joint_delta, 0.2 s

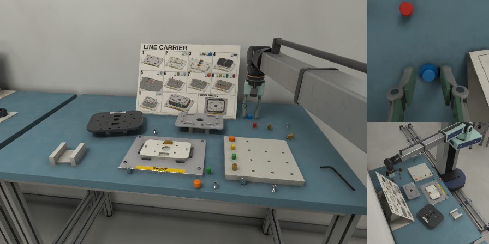R joints 79 89 236 232 0 -89 -162, 235 -909 872, 0 0 -100, 99 -12 0, 33. Torso joints 630. Base. Camera 385 -22 1279, 12 -88 -46, -99 -14 0

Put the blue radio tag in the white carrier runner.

R499500500500495501501475 B500500500
